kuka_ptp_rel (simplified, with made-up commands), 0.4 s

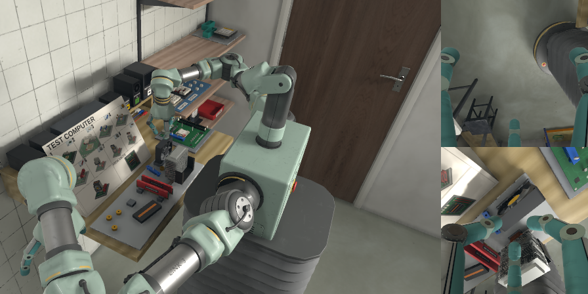R joints 98 48 -101 104 -122 105 4, 491 -274 161, 1 -7 -100, -95 -32 1, 38, tips 0 -27 147, 23 13 146, -23 14 146. L joints 135 81 -110 119 -125 139 -85, 329 428 307, -1 0 -100, 30 -95 0, 142, tips 0 82 147, 71 -41 147, -71 -41 147. Torso joints 373. Base. Camera -89 765 1011, 24 -76 -60, -92 -38 12

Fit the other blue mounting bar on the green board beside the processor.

R: PTP_REL {A1 -1.22, A2 -6.66, A3 -3.08, A4 0.73, A5 2.15, A6 -5.55, A7 -26.54}
